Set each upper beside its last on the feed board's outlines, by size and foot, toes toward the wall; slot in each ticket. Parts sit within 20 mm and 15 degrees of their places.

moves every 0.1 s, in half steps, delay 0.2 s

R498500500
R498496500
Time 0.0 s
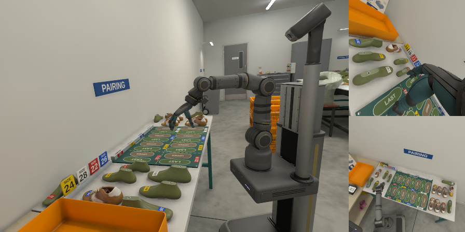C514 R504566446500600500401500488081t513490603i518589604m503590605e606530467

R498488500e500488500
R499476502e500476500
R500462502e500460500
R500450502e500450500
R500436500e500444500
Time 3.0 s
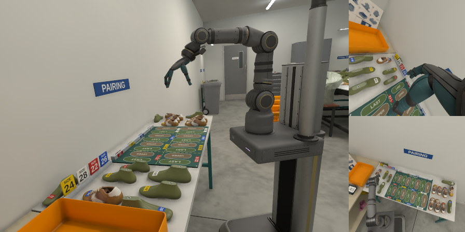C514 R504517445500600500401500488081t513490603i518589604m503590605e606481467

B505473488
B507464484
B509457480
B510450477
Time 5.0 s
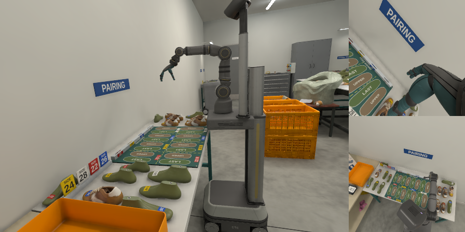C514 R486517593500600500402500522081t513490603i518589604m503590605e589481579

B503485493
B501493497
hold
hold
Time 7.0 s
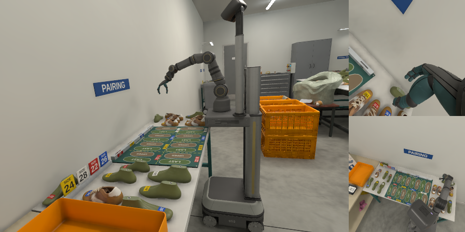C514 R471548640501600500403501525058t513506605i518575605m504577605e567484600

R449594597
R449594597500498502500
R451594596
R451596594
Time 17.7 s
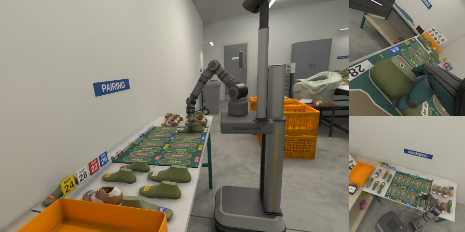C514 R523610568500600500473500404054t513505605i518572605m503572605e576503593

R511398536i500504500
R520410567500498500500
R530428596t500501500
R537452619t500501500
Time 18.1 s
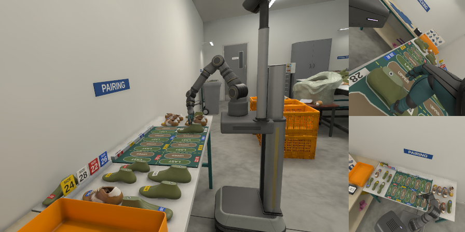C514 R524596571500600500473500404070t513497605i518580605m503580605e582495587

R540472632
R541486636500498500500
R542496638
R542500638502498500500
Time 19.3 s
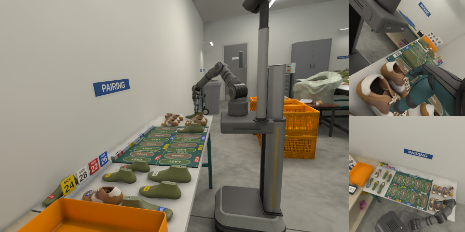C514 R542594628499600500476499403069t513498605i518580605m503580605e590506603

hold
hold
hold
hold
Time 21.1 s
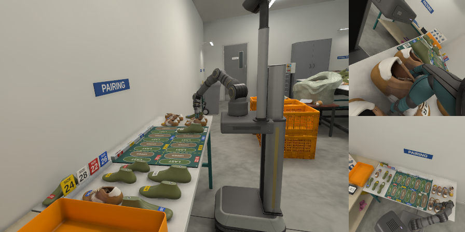C514 R543613629500600500476500403069t513498605i518580605m503580605e587518610

Rt500502500i500497500m500498500
Rt500504500i500495500m500495500
Rt500504500i500495500
Rt500504500i500495500m500495500
Rt500504500i500495500m500495500
Rt500504500i500495500m500495500
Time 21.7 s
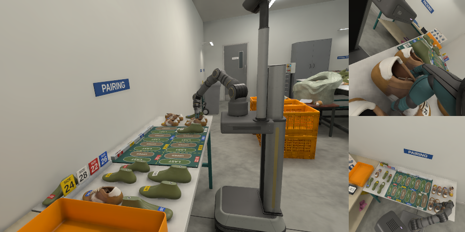C514 R543613629500600500476500403062t513502605i518576605m503576605e587518610

Rt500499500i500495500m500500499
Ri500495500m500501500
Ri500499500
Rt500507500i500498500m500498500
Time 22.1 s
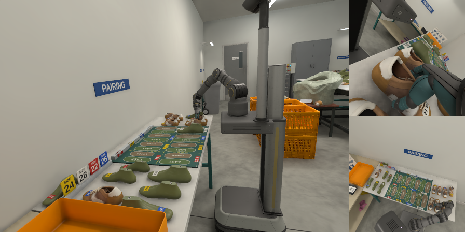C514 R543613629500600500476500403056t513503605i518570605m503573605e587518610

Rt500513500i500495500m500495500
Rt501516499i500492499m500494499
R500498498
R500490498t501514499i500490499m500494499
R500476498
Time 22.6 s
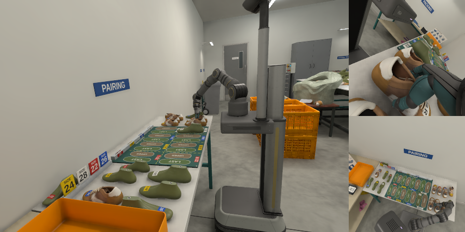C514 R543613629500600500476500403053t513505605i518569605m503573605e587518610

R500450500
R498426499
R494404485
R488396468
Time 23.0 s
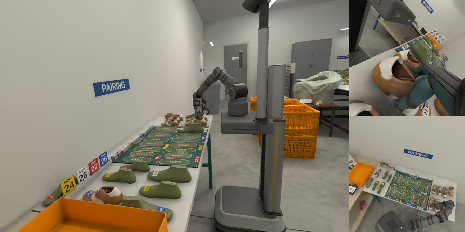C514 R543608629500600501476501403053t513505604i518568605m503573605e588516609

R479406437498500500500
R468426409
R460452386498502500500
R457472375
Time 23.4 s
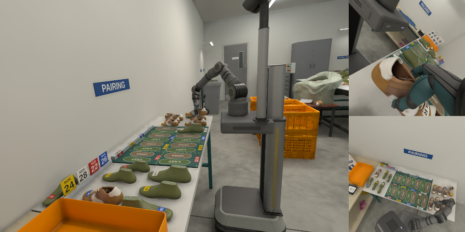C514 R541593623500600500476500403053t513505604i518568605m503573605e590506603

R456490371
R457500375500502500500
R462508386
R466514403
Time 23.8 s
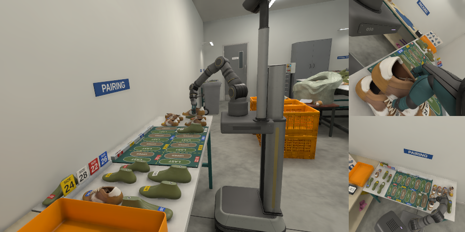C514 R534588604500600500475500403053t513505604i518568605m503573605e589497594

R477518431498502500500
R486518458
R493514481
hold
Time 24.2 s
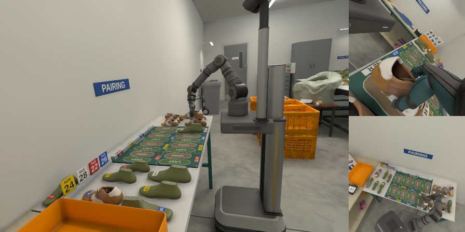C514 R528591589500600500474500403053t513505604i518568605m503573605e587494589

hold
hold
hold
R498508500
R498522500500498498500
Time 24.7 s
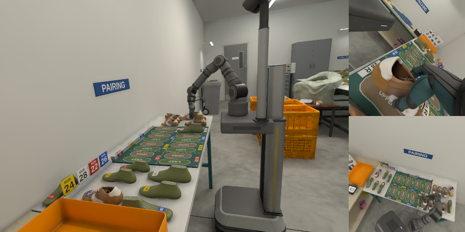C514 R528592587500600500474500404053t513505604i518568605m503573605e586495589

R498544500
R499562502501498496500
R500572502
R500572500
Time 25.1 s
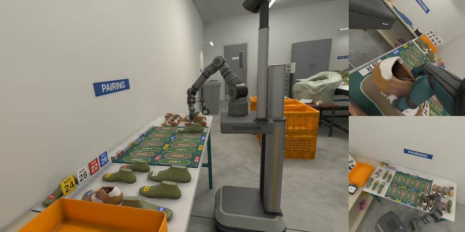C514 R528596587501600499474499403053t513505604i518568605m503573605e585496591

R500562500
R500550500
R500536500
R500524500
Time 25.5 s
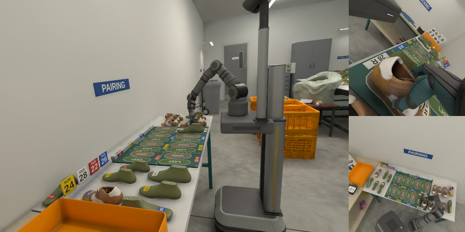C514 R528608587502600500475500403053t513505604i518568605m503573605e581503596

hold
hold
hold
Rt500511500i499493500m500496500
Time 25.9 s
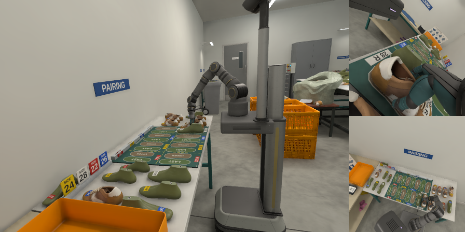C514 R528611587502600500475501403053t513505604i518568605m503573605e580506598

Rt500504500i500498500m500499500
R498498500t500499500i500501500m500501500
Rt500499500m500501500
R498490500t500498500i500502500m500502500
R500478500t500498500i500502500m500503500
R500452500t500495500i500507500m500506500
R502426501t500491500i500514500m500510500
R505402511500500502500t500492500m500509500
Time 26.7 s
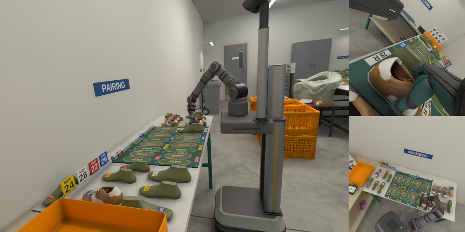C514 R528610587502600500475501403059t513502604i518571605m503575605e580505598

R512392524501500506500i500508500
R522406548504502516500
R531430569506502523500
R539468585508502531500
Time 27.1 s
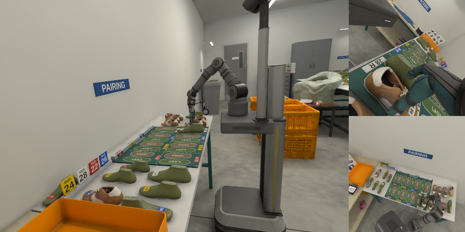C514 R528597589501600501474501403080t513493604i518585605m503585605e585497592

R543502590509500535500
R537534577507500529500
R526554557505500519500
R514554534
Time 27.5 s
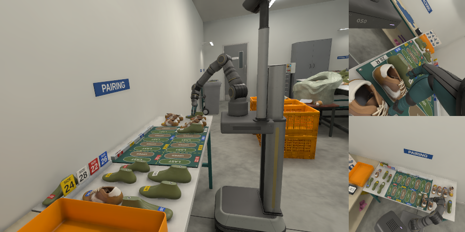C514 R533589601485599504473500404080t513492604i518584606m503586605e594493590

R506544517501500504500
R504526507
hold
R500504500
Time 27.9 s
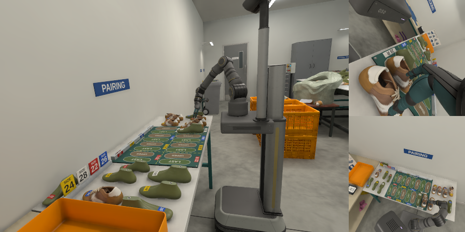C514 R537597608477597506474500404080t513492604i518584606m503586605e596497596

hold
hold
hold
hold
R498506500500502500500
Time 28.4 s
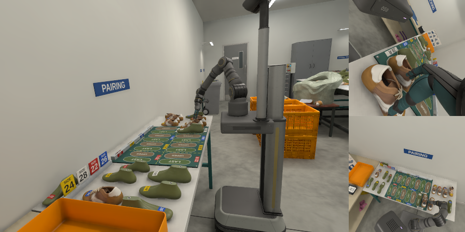C514 R537598608477597506473500404080t513492604i518584606m503586605e596498597

R498514500
R498530500
R498544499500502500500
R498554499
R498554500
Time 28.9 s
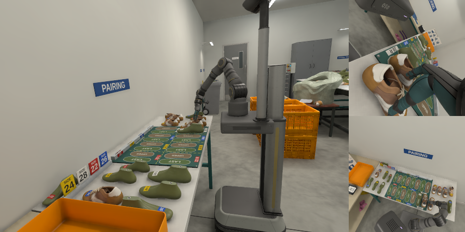C514 R537601608477597506473500404080t513492604i518584606m503586605e596499598

R498548500
R498538500
R498528500
R500518500
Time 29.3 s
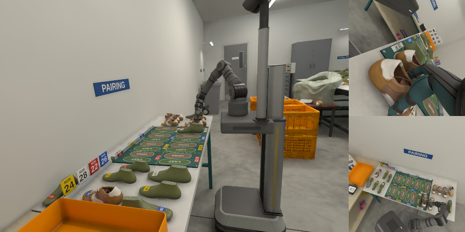C514 R536610608477597507472500404080t513492604i518584606m503586605e595504602

R500510500
hold
hold
hold
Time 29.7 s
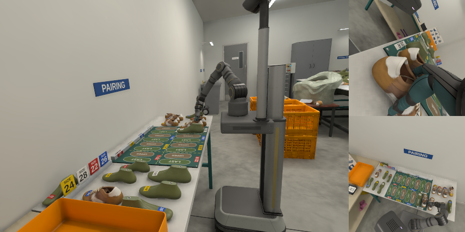C514 R536613608477597507472500404080t513492604i518584606m503586605e594506604

Rt500504500i500501499m500497500
Rt500506500i500499499m500495500
Ri500499499m500495500
Rt499505500i500501499m500495500
Rt499505500m500495500
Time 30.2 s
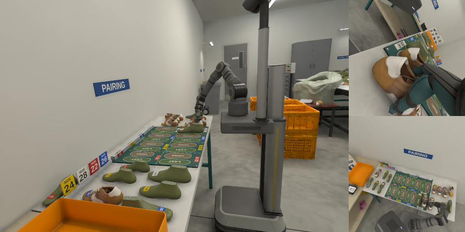C514 R536613608477597507472500404072t513497605i518581607m503582605e594506604

Rt500506500i500503498m500495500
Rt500505500i500508498m500495500
Rt500501500m500495500
Rt500501500i500506498m500499500
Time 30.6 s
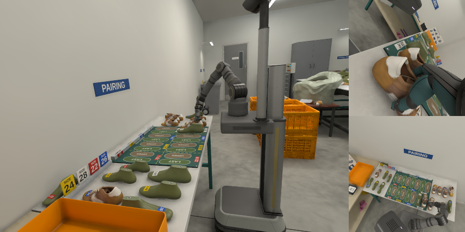C514 R536613608477597507472500404063t513503604i517580607m503576605e594506604

Rt500507500i500498500m500498500
Rt500513500i500493502m500497500
Rt500515500i500492502m501495500
R500498500
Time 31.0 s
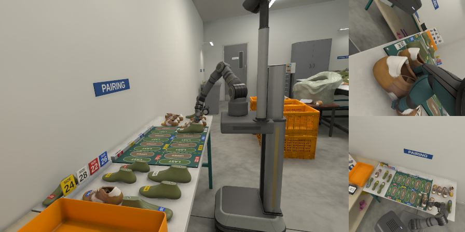C514 R536613608477597507472500404063t513504604i518584606m503576605e594506604

R500488500i500495501m501490499
R500474500t499512499
R498444500
R494418499i500497500
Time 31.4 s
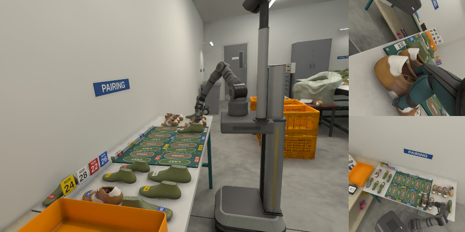C514 R537612608477597507472500404058t513507605i518579607m504577605e594506604

R477400497
R453396495
R418410491
R388432486
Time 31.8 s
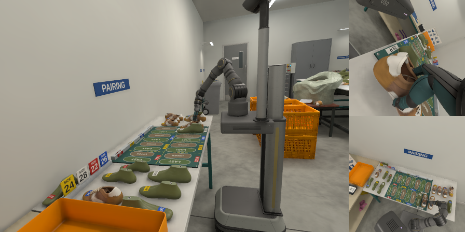C514 R535599608477597507472500404058t513507605i518578607m504577605e595500599

R366458483
R356478484
R352490483
R352496483500498502500
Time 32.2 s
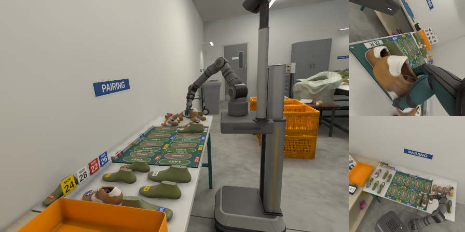C514 R518589606477597507472500404058t513507605i518578607m504577605e590498595

R352502483
R354506484
R369510485
R388516486
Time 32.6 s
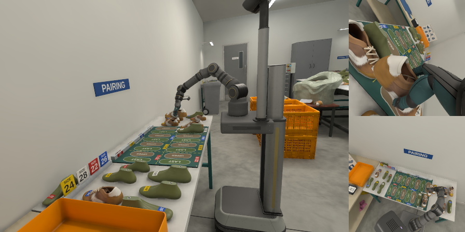C514 R494588604477597506473500404058t513507605i518578607m504577605e576508597

R420520491
R450522496
R475516498
hold
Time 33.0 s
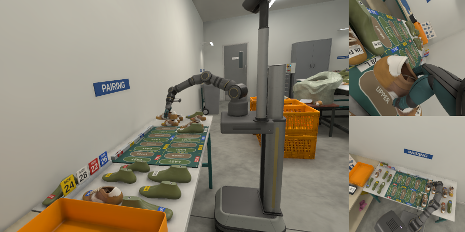C514 R477590601477597506473500404058t513507605i518578607m504577605e561521595

hold
hold
hold
R500508502
R499520502
